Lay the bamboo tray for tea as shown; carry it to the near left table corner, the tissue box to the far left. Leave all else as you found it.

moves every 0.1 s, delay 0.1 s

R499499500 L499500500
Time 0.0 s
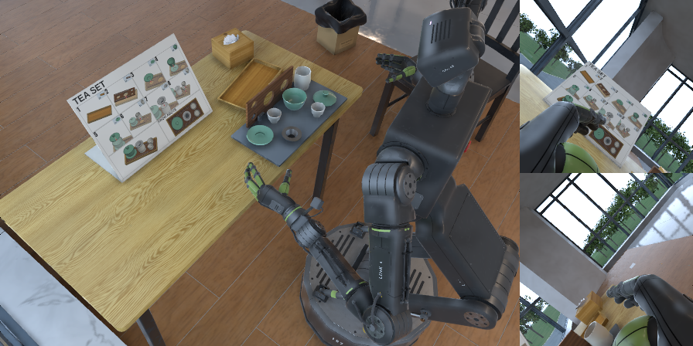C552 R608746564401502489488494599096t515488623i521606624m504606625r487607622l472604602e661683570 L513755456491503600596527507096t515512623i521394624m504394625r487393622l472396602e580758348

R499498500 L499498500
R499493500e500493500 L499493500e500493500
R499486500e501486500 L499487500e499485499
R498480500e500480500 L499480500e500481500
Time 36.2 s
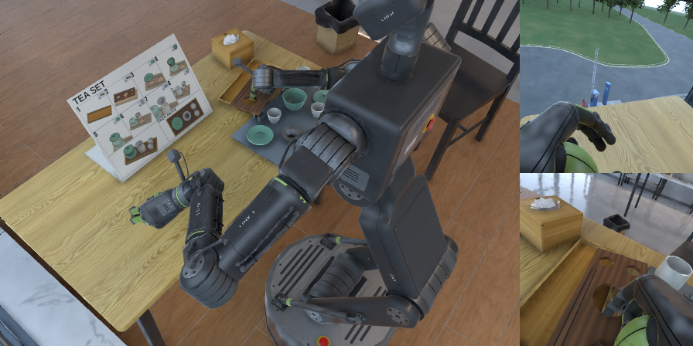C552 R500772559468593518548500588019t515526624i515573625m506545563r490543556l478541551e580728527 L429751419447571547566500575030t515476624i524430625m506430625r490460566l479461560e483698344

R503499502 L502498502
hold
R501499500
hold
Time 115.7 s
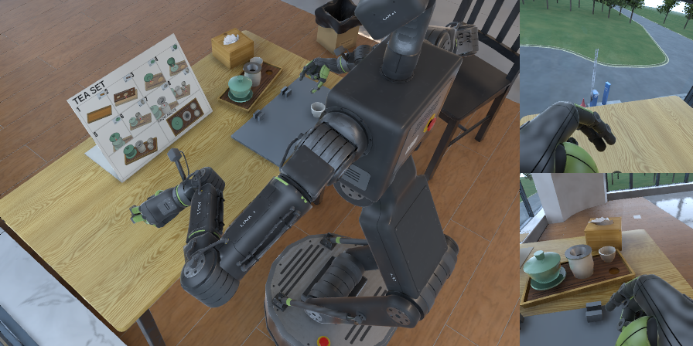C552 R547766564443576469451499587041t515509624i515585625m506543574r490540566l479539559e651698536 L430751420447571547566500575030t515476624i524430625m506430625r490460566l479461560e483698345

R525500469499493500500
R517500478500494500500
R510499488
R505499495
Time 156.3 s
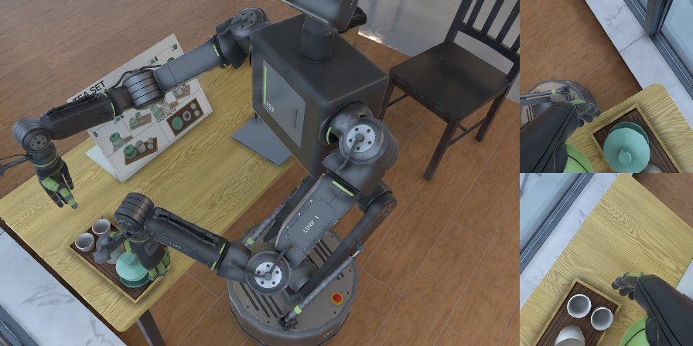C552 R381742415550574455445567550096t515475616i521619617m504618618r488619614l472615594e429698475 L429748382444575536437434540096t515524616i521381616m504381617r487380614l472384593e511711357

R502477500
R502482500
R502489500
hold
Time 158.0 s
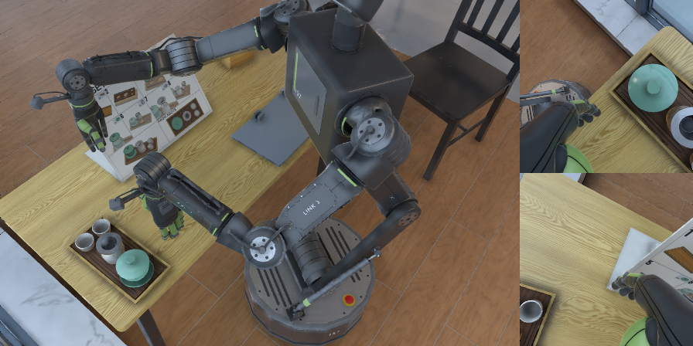C552 R397733459538574445458567561096t515475616i521619617m504618618r488619614l472615594e456694507 L436748416454575548448434553096t515524616i521381616m504381617r487380614l472384593e510711373

B451510423
B453509426
B455509430
B458508435
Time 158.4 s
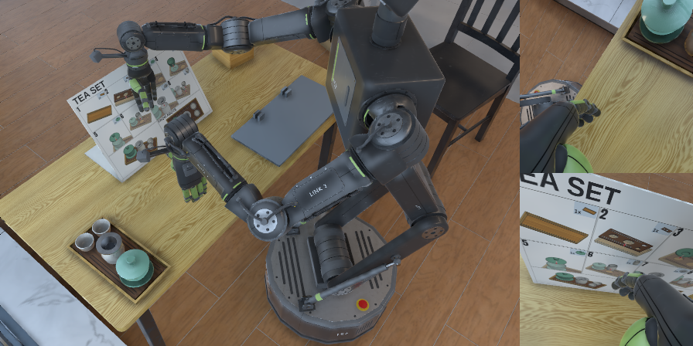C552 R423733498524574437473567569096t515475616i521619617m504618618r488619614l472615594e491694531 L451748447466575557461434564096t515524616i521381616m504381617r487380614l472384593e513711388

B463507442
B469505451
B476504462
B483503474
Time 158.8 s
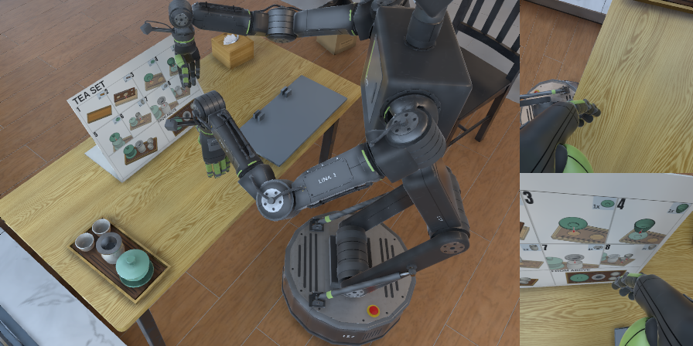C552 R449733524513574434486567573096t515475616i521619617m504618618r488619614l472615594e522694544 L467748469476575562473434570096t515524616i521381616m504381617r487380614l472384593e517711400

B491501486
B499499492
B508495487
B515490473
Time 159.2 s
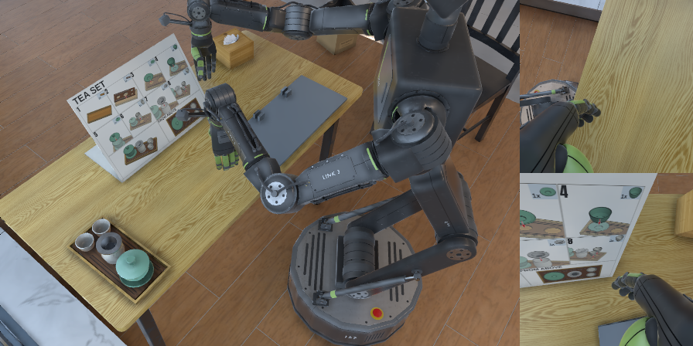C552 R457733531509574433490567573096t515475616i521619617m504618618r488619614l472615594e531694547 L473748475480575563477433571096t515524616i521381616m504381617r487380614l472384593e519711404

B522485459
B528481447
B533477438
B536474431
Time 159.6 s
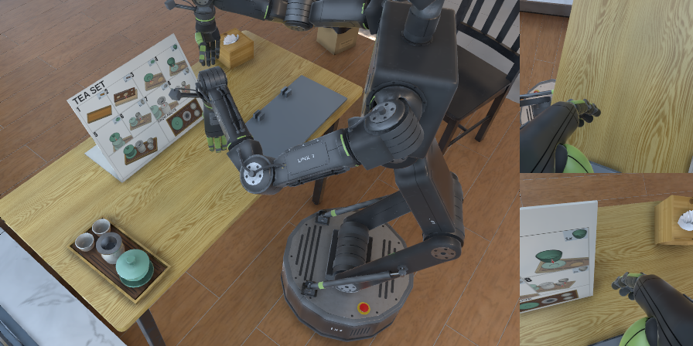C552 R458733554501574433499567574096t515475616i521619617m504618618r488619614l472615594e533694562 L467748497488574566486433573096t515524616i521381616m504381617r487380614l472384593e505711421

B538473428
B537473428
B536474431
B533476438
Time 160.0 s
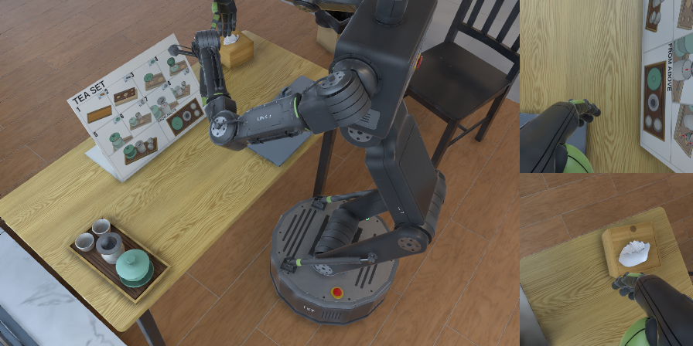C552 R467734598487574434515567573096t515475616i521619617m504618618r488619614l472615594e543694589 L464748540502575566502434575096t515524616i521381616m504381617r487380614l472384593e485711457

B528480447
B522484457
B515490470
L500498496501500500500 B508495485
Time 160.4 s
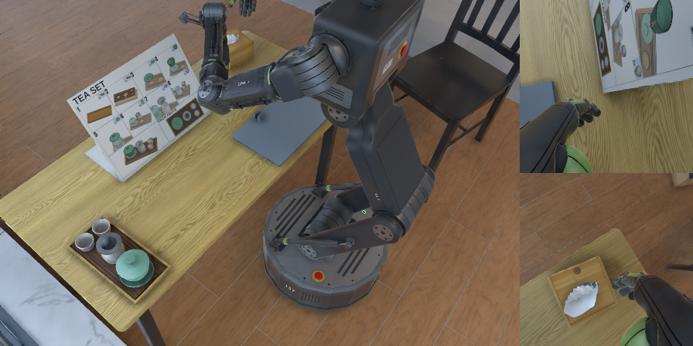C552 R482734630476574437527567569096t515475616i521619617m504618618r488619614l472615594e555694608 L469748573513575565514434574096t515524616i521381616m504381617r487380614l472384593e475711487

hold
hold
hold
hold
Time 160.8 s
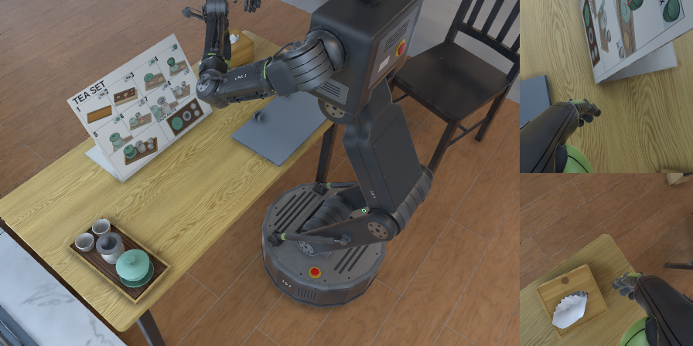C552 R484733633474574438528567569096t515475616i521619617m504618618r488619614l472615594e557694610 L470748577515574565516433573096t515524616i521381616m504381617r487380614l472384593e474711491

hold
hold
hold
hold
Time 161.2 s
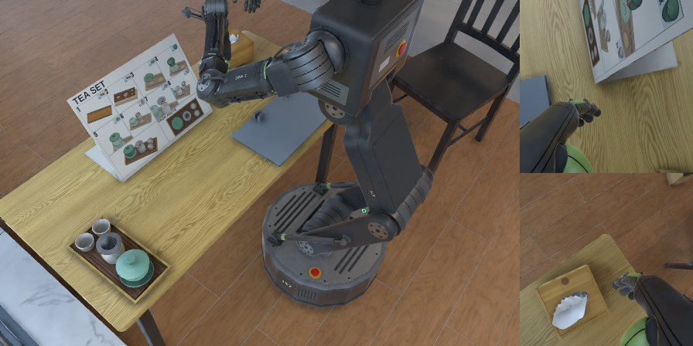C552 R484734634475574438528567568096t515475616i521619617m504618618r488619614l472615594e557694610 L469748577515575565516433573096t515524616i521381616m504381617r487380614l472384593e474711492

hold
hold
Lt507496502i501498499
Lt536474506i502491495m500495500r500498499
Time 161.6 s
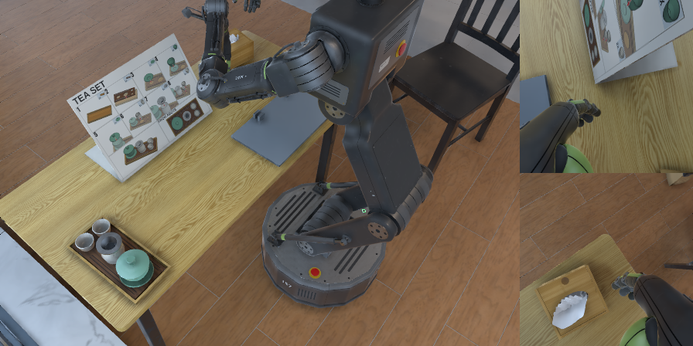C552 R484733634474574438528567568096t515475616i521619617m504618618r488619614l472615594e557694610 L470748577515574565516433573096t515524616i521381616m504381617r487380614l472384593e474711492

Lt559444496i504487492m500481495r499490496l497498498
Lt557416476i504483488m501471489r497484492l493496496
Lt522406459i504483485m501474486r496479486l491495494
Lt485422460r496485488l491496495
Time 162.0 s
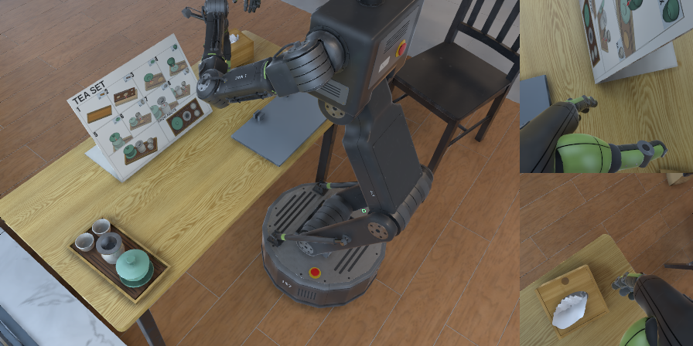C552 R484733634474574438528567568096t515475616i521619617m504618618r488619614l472615594e557694610 L470748577515574565516433573083t581459606i525365606m504357610r485368608l468383592e474711492

Lt474453475m500494494l494497496
Lt479480490r499497497l497497496
Lt490494498l498496494
Rt507504503i500502499m500501500 Lt495498501
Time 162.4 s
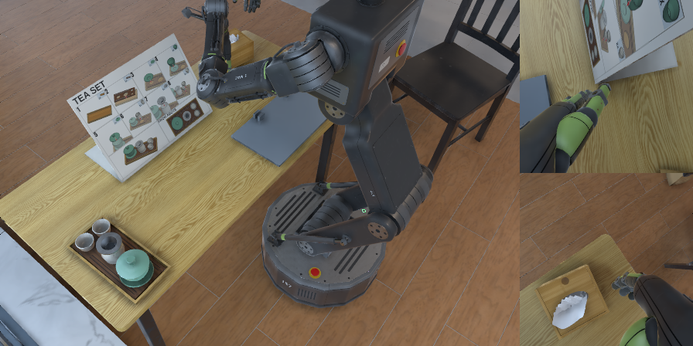C552 R484733634474574438528567568096t515475616i521619617m504618618r488619614l472615594e557694610 L470748577515574565516433573030t559397574i527357597m504347602r482355598l461381590e474711492

Rt532523506i502509495m500508499r499503499
Rt557553498i504516489m501519495r498507497l497502498
Rt558581478i505519485m501527489r496518491l494503497
Rt527594460m501524487r496518489l491505494
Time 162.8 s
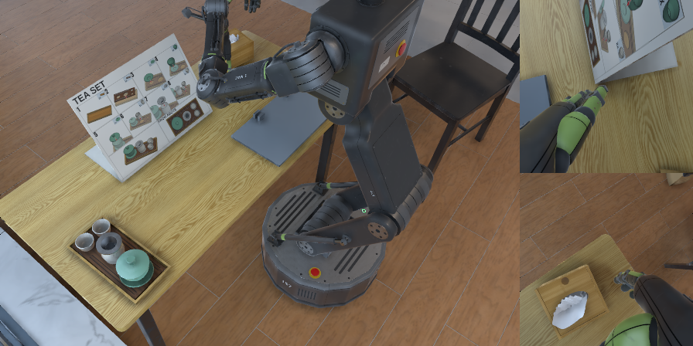C552 R484733634475574438528567568096t560507620i524630609m504632615r487624612l471615594e557694610 L470748577515574565516433573029t556396575i527357597m504347602r482355597l461380588e474711492

Rt487582457i502508492r496517487l491507492
Rt474550474i501505495m500505496l493507492
Rt477522490m500503497r499505495
Rt490506499i500502498
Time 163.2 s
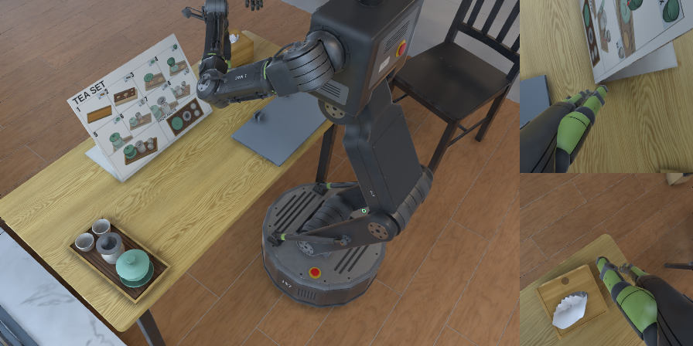C552 R484733634474574438528567568032t563600574i527642598m505651604r482644598l462620589e557694610 L470748577515574565516433573029t556396575i527357597m504347602r482355597l461380588e474711492

R501499498500500501500t495502500l499503496 L501496499
R502499498500501503500l499503496 L501493500501501500500
R504501497500502506500 L501490503503502501500
R507503497501502510500 L501488505505504503500
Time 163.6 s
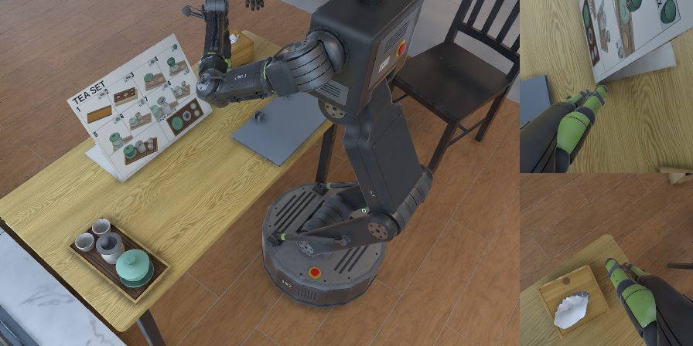C552 R484733633471573438527568568030t556604574i527643597m505653602r482645597l460622587e558695610 L470746578515574566517433572029t556396575i527357597m504347602r482355597l461380588e473711492

R509503497501503513500l500501498 L502490509508507504500
R509503496500504515500 L503494513510510504500
R509504495500504516500 L503497514512511505500
R510505496501504516500 L503499515513511506500
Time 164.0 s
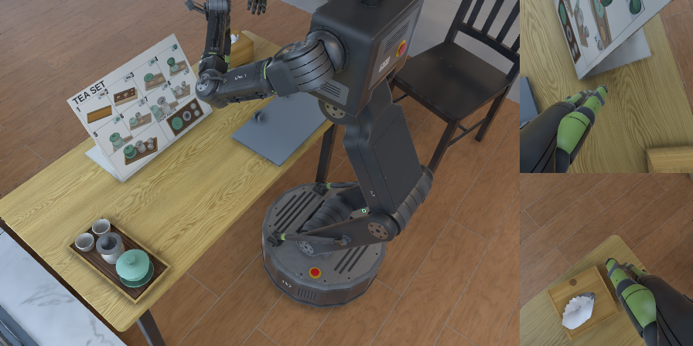C552 R487735633454566441516572568030t556604574i527643597m505653602r482645597l461621587e570705612 L471743583520566573529426560029t556396575i527357597m504347602r482355597l461380588e473711491

R509504496501504516500 L503500515512511506500
R509504495500504517500 L502500515513512506500
R509504495500504517500 L502499515513512505500
R509505496501504516500 L503500516513511505500
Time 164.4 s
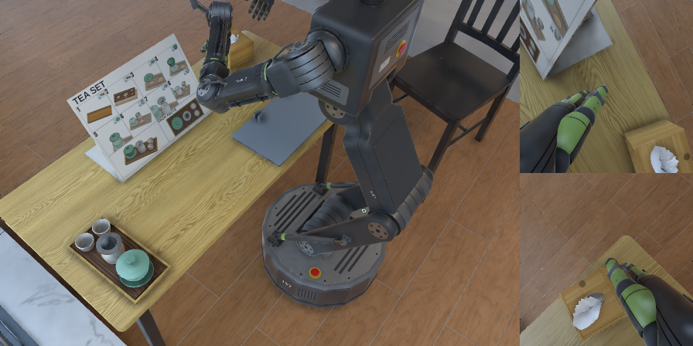C552 R491737632436553445502573568030t556604574i527643597m505653602r482645597l461621588e585716609 L472743591528554580546420538029t556396575i527357597m504347602r482355597l461380588e474713488

R508505496501504516500 L502500516513511506500
R509505496501504517500 L502500516513511506500
R508505495501504516500 L502500515512511505500e501501499
R508506495500504515500 L503499516512511505500e501501500
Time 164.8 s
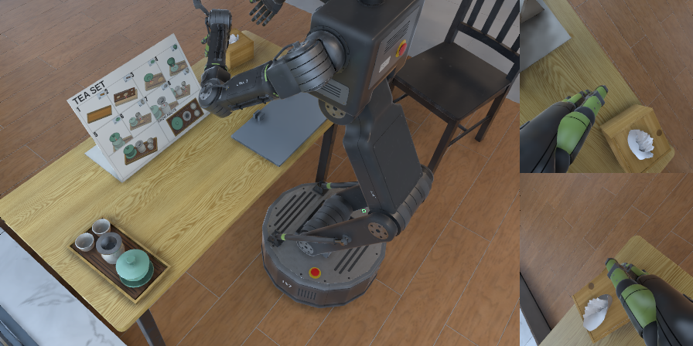C552 R494739631422536449488571569030t556604574i527643597m505653602r482645597l461621588e599724603 L473742599538541583557419514029t556396575i527357597m504347602r482355597l461380588e475716487

R506510496500504513500 L502498516513512506500e502502502
R504515496501503510500 L502499516513512506500e503502504
R500517495501502506500 L502498517513511505500
R498518496500501503500 L503498516512511505500
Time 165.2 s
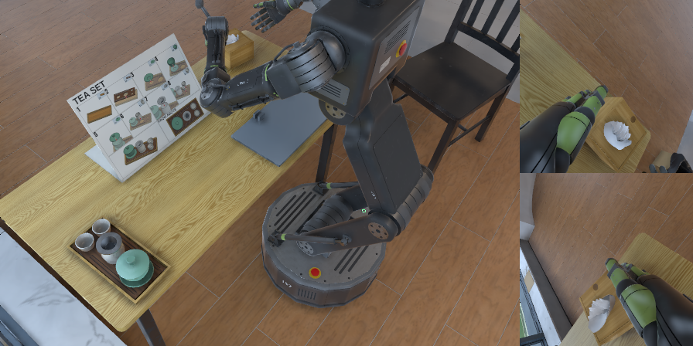C552 R496744630414522453479568571030t556604574i527643597m505653602r482645597l461621588e606731594 L475742607550529582564424488029t556396575i527357597m504347602r482355597l461380588e476716488

R498516497 L502502514510509504500
R499510497 L502507511508506503500
R500504497 L503513508505504502500
R500501498 L504518504503502501500
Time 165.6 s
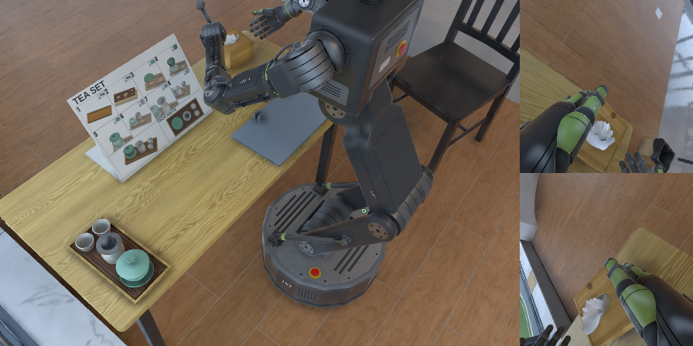C552 R495750629414520454478568570030t556604574i527643597m505653602r482645597l461621588e606733591 L476744613559521578566431469029t556396575i527357597m504347602r482355598l461380588e478717491

L503516501
L502511500
L501505499
hold
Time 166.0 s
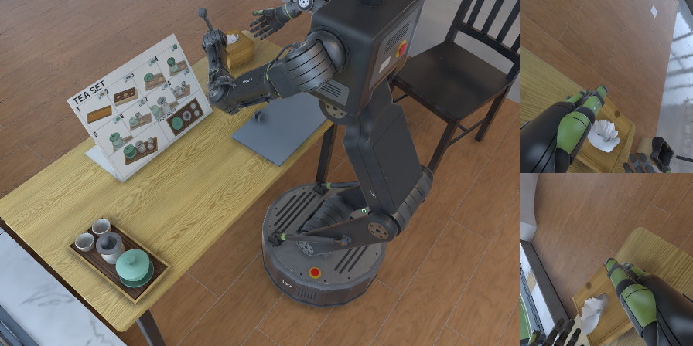C552 R495751629414521454478568570030t556604574i527643597m505653602r482645597l461621588e606733591 L477750614560520578566432467029t556396575i527357597m504347602r482355598l461380588e481719493

hold
hold
R499501498 L501501499
R497504497 L502505498500500501500
R494507494 L504510497
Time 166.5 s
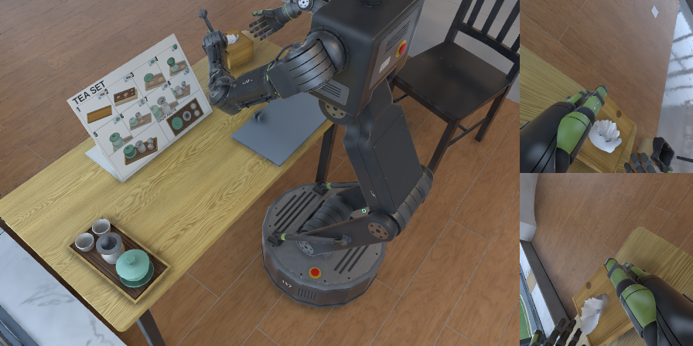C552 R494751629414521454478568570030t556604574i527643597m505653602r482645597l461621588e606733591 L477751614559520578566432467029t556396575i527357597m504347602r482355597l461380588e481719493

R492510491 L506513497
R491510491 L507512498500500500500
R492508492 L507510500
R492504492 L507505502
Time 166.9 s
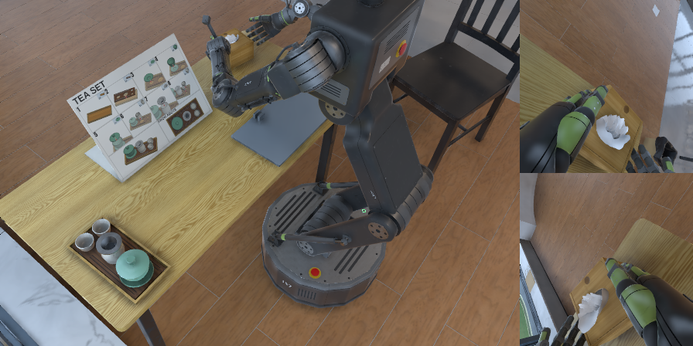C552 R491756626414521454478568570030t556604574i527643597m505653602r482645597l461621588e603735589 L480757614559521578566433467029t556396575i527357597m504347602r482355597l461380588e483721493

R493501492 L508501504
R493499493 L508499505
R493498493 L508499505
R492498493 L507499504m500501501e501496507
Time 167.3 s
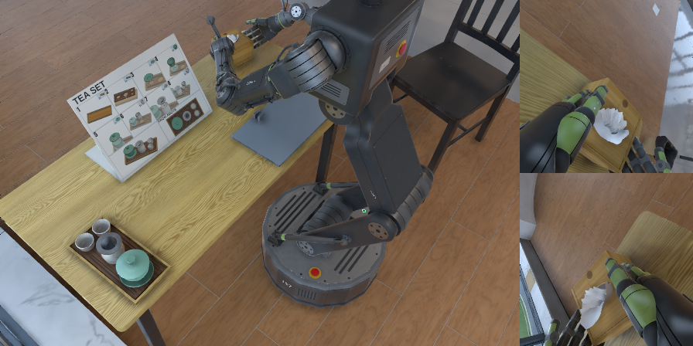C552 R488757623414521454479568571030t556604574i527644597m504654601r482645597l461621588e601736587 L483758616559521578566433468029t556396575i527356597m504346601r482355597l461380588e486721495

R491498491 L509498505m500501502e502497507
R490498490i500499501l500501498 L510498506m500501502
R490498489i500497503m500497504r500497503l499501498 L512498507i500502502l500498497
R490498489l499501498 L513498506501502498500m500504505r500503503l499498497
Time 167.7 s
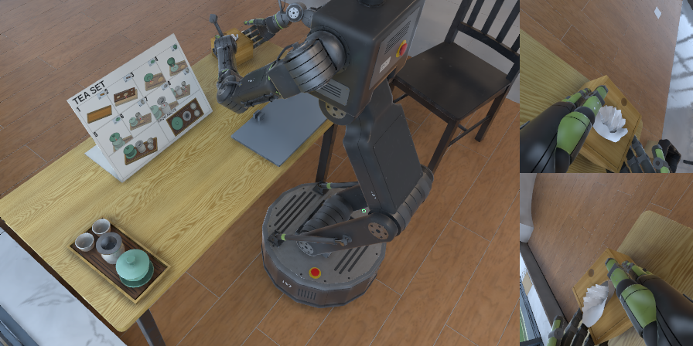C552 R486757622413523456481567572033t556604574i527646593m504657597r482648594l461622586e599736586 L484759618557523579568434470032t556396575i527354594m505343598r483353595l461378587e486721497

R491498489r500496505l499501498 L513497505i500504504r500504504
Rm500495507r500497504l499501498 L513497504m499505507r499504505l499499498
Ri500494507m500494508r500494507l499500498 Lm499506508r499503504l499500498
Ri500493508m500492510r500495507l499500498 Li499505506m499506507l499500498
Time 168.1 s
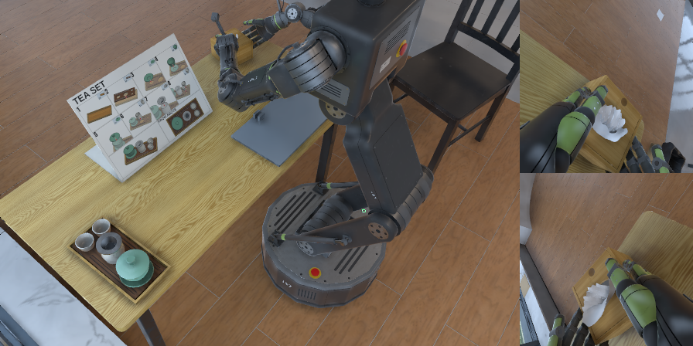C552 R485757622413525457483566573034t556604574i527647592m504658596r482648593l461623585e598737585 L484759618556526579570434472033t556396575i527354593m505343597r483352594l460377585e487720498

Ri500493509m500491511r501494507l499500498 Li499506507r499505507l499500497
Ri501493509m500490511r501493508l499500498 Lm499507508r499506507
R493496490i501492509m500490511r500495506l499501497 L513495503i500504505m499508509l499500497
R492494489m500490511r501493508l499502495 L514493503i500504505r499506507l500500501
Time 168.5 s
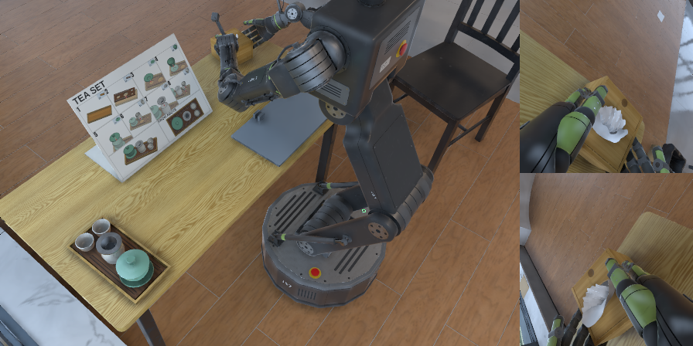C552 R485757622413525458483566573033t556604574i527646594m504657598r482647595l460623586e598737585 L484759618555526579570434472031t556396575i527355594m504344599r482353596l460377584e487721498

R492490489r501493508l499502494 L514489503i500505506m499508508r500506506l501501503
R493486489i500492509m500489511l499502494 L515483503m500507507l501501503
R494481488497495504500m500489512l500500499 L516477502i500506507m501508508r500505505l500500501
R494478485i500492509m500488512r500492508l501499503e499496507 L516474500i500506507m501507507r501506506
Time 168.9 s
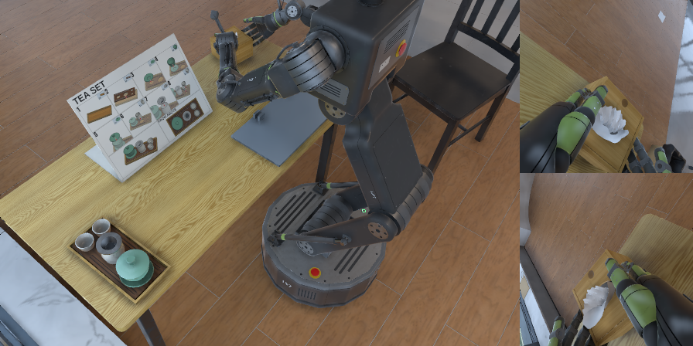C552 R485754622413525458484566573032t556604574i527645595m504656599r482647596l459624581e598737586 L483756618555526579570434473031t556396575i526355594m503345600r481354596l460378585e486721497

R494478479497494504500l501499504 L516475495504504496500i500507508m501508508r501506507
R494480473497493504500m500488512r501492508l501498503 L517477489504503496500i501507508m501506505r501506507
R495484465496492504500l500499501 L518481481504503496500i501508508m501507506
R495486460496492505500m500488512r501493508 L518483476504503496500i501508509m502505503l500500499
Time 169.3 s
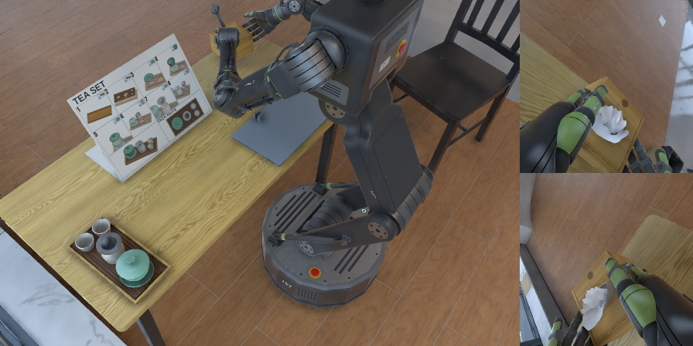C552 R486746617414526457483566573030t556604574i527643597m504654601r482645597l460623585e600736587 L484748613553526581571434475031t556396575i526355594m503344599r482354596l460377585e484722492

R496488457496492505500 L518486474504503496500i501509510r501507508
R496488457496491504500 L518486473505503496500m501506506r502508508l501500500e496507473
R496488457496491504500m500488512 L518487473505503496500i501510511m501507508l500500501e496506473
R497488457497491504500 L518487474504503496500
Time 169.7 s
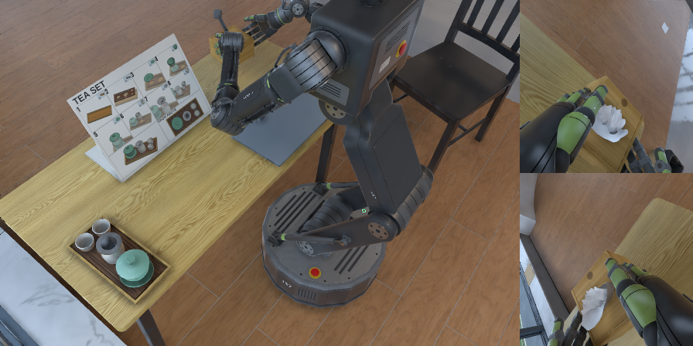C552 R488742604416526453480566572030t556604574i527643597m504654601r482645598l460623585e602738583 L486744599549526583572434478031t556396575i527354594m504345597r482353595l460377584e483726480

R497488456496491505500r501493507 L517487474504502496500i500511512m501507509r501509510
R497488456496491505500m501488513 L517486474505502496500i500511512
R497488456496491504500 L518487474505503496500i500511512m500508509r501509510l501503503
R496488456496491504500 L517487475505503496500m500508509r501510510l500501500
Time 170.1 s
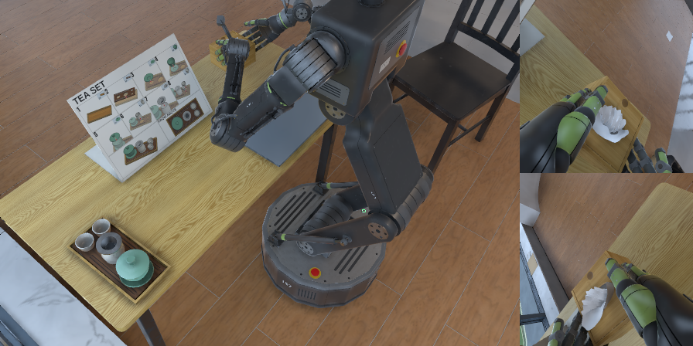C552 R490739590418526449476566571030t556604574i527643597m504654601r482645597l460623585e603740579 L488740586544526586573434482031t556396575i527355595m505345599r483354596l460377585e483729467

R497489456496491505500m501489511 L517487475505503496500m500508509l500501501
R497488456495491505500 L517487475505503496500m500508509l500499498e499498474
R497488456495491504500 L517487475505504496500m500507508l500499499
R497488456495491504500m500488512 L517487476505504496500m500508509
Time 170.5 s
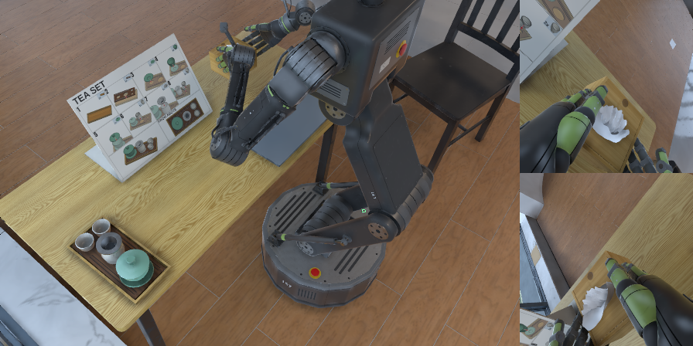C552 R491735576420526446474566570030t556604574i527643597m505655601r482645597l460623585e603742574 L490736572540526588574434486031t556396575i527355595m505345600r483355597l460378586e484730455

R497489459495491505500i500493506m500487513r501492508 L516488479505503496500i500511511
R497491463495491505500 L516490483r501509510
R497493470 L515491491505505496500m500509510
R496494477495492504500 L514493497505505496500i500513512m500510511
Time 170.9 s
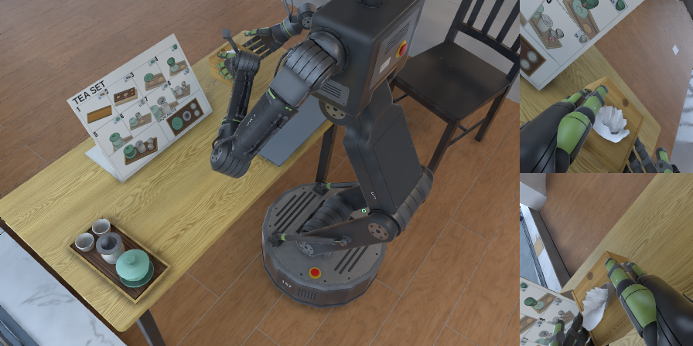C552 R492732565422526443471566569030t556604574i527643596m504655601r482645597l460623585e602743569 L491733560537527589575434489031t556396575i527355595m505345600r482355597l460377585e486729444

R496495482i500494506m500486513r501491509 Lr501510510
Li500514513
Rm500485514 Lm500510511
Ri500495507 Lr501508508
